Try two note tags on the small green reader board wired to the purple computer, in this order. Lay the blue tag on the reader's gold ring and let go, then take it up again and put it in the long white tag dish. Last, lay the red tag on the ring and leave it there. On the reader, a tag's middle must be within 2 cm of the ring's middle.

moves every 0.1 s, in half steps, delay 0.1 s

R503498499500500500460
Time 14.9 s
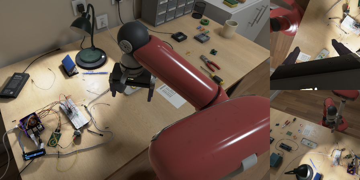C551 R499625340500600500401500515110e565612305

R509502508497504501460
R520508522494510501460
R536516541492520502460
R548522558488526504470
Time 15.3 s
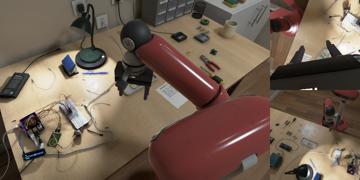C551 R502627344499600497402500522060e567612306

R556526570485530505500
R558526574482532506500
R557526575484534507500
R558526581486534508500
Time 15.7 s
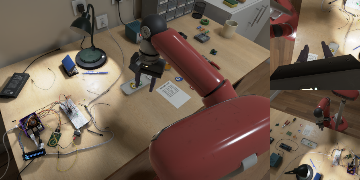C551 R513633359493599486410500543044e571611309

R560526582486534508500
R561528583486532510500
R561528583486532510500
R561526583488534511500
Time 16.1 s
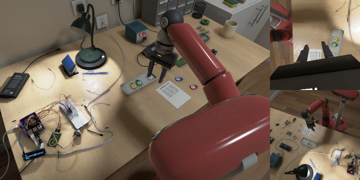C551 R525638376482596479423500563044e571612315

R562526578488534511500
R566526572490534513500
R570528565490532513500
R573528557492532514500
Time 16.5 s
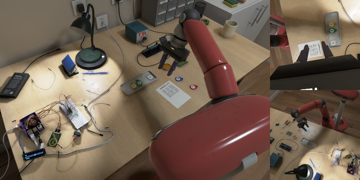C551 R538644392469592477440500580044e572614323

R578526549491534515500
R581526543492534516500
R582528542493534515500
R580528542493534515500
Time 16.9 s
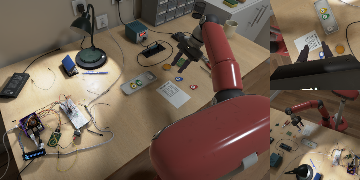C551 R555650402453586480461500592044e577616328

R576534540495532516500
R570544539497530517500
R545548526498522511500e507506516
R514546511500512504500e496502507
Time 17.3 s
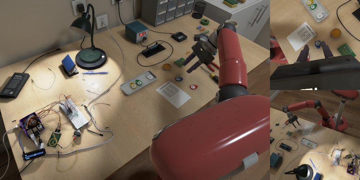C551 R568660411441580489482500598044e581617333

R494532499
R495516497
R499504497500500500500
R501500498
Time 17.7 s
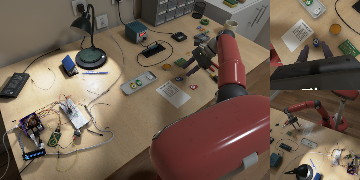C551 R567664410441580489482500598044e580617332

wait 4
R502498497
hold
R502496497
hold
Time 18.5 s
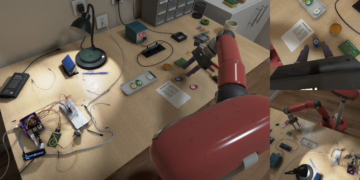C551 R567664410441580489482500598044e580617332

hold
hold
R489514495
R475530494
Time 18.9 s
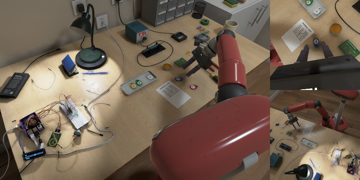C551 R567664410441580489482500598044e580617332

R468542494
R471544494
R482538496
R490526496
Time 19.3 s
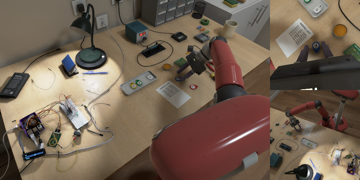C551 R560674409441580489482500598044e578616330

R497514498
R499506497
R501502498
hold
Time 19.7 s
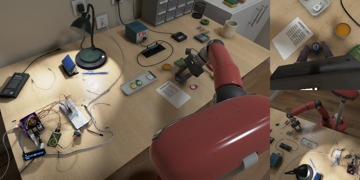C551 R560675409441580489482500598044e578616331

hold
hold
R501498498500498500460
R501498498500498500460
R501498498500500500460
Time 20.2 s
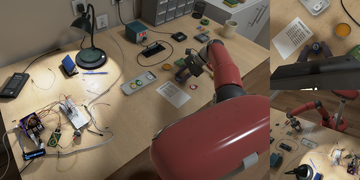C551 R560675409441580489481500598029e578617331

R501498498502500501471
hold
R501498498500500500500
hold
hold
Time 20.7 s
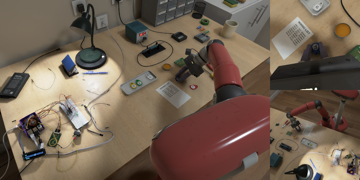C551 R560675409441580489482500598027e578616331

R501480498
R499462497
R480440490500498500500
R455430481500494500500
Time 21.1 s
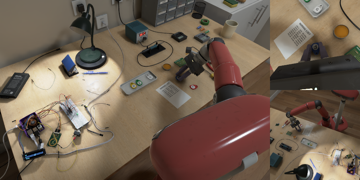C551 R560671409441580489482500598027e578616329

R428436472502490501500
R413452462502486501500
R404468454499484502500
R402478449500484500500
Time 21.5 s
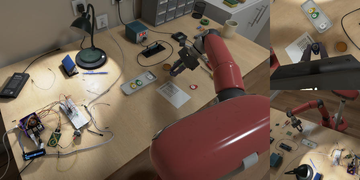C551 R544659403442580485474500596027e576614324

R403488444500486500500
R406492439500486500500
R409496439499486502500
R408496436499484502500
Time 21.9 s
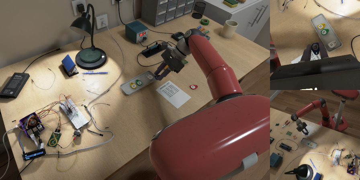C551 R524657391444580478464500593027e574613318

R408498436500484500500
R409498434502486501500
R408498436502486501500
R408498436500486500500
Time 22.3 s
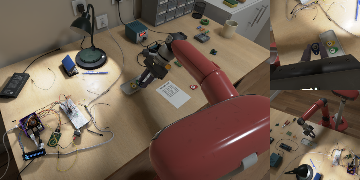C551 R505657378447580473454500589027e572612314

R408498436500484500500
R410498437499484502500
R409496439499486502500
R406498439499486502500
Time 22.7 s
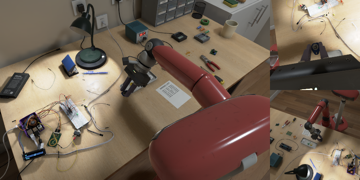C551 R486657365450580466444500583027e566613315

R406498439502486501500e451514507
R406498439502484501500
R406496439500484500500
R407496442499486502500
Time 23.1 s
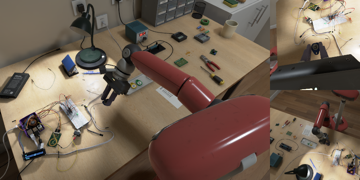C551 R466657353454580462436500577027e556617317

R407498442499486502500
R407498442499486502500
R406498444500486500500
R407500442502486501500
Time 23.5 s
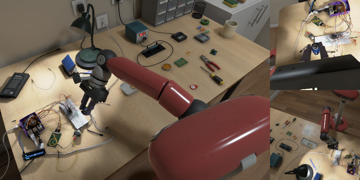C551 R446657341459580457428500569027e542623320

R411510442501486503500
R419520445499488502500
R444530461499492502500
R473534476
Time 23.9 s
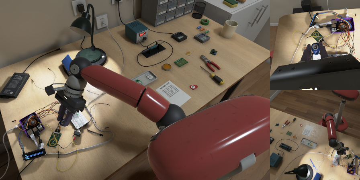C551 R428660330463580453422500562027e527633321

R495524490
R500510496
hold
hold
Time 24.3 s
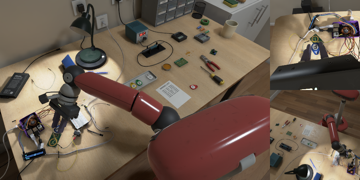C551 R426664328462580453421500562027e527633321

hold
R503500499
R499500497
R489504484
R477508469
R466512456
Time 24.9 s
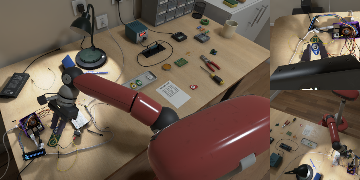C551 R424665325463580453421500562027e526634320

R462516451
R469522459500500500500
R480526471
R491526488
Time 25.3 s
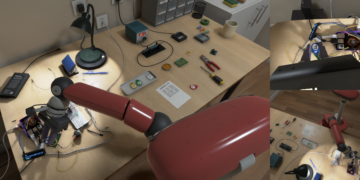C551 R417670317463580453421500562027e521637317

R499524494
R504518500500500500500
R504514500
R503508502
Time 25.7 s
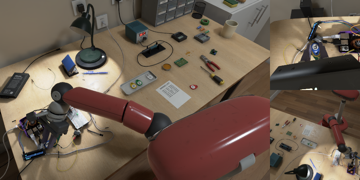C551 R417674316463580453421500562027e522636317

R502506501
hold
hold
R503500499500500500510
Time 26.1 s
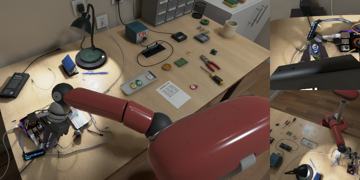C551 R417675316463580453421500562027e522636317

R503500499500500500508
hold
hold
R501494498
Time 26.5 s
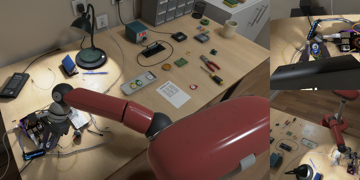C551 R417675316463580453421500562035e522636317

R499490497
R499482494
R499474494
R499468494
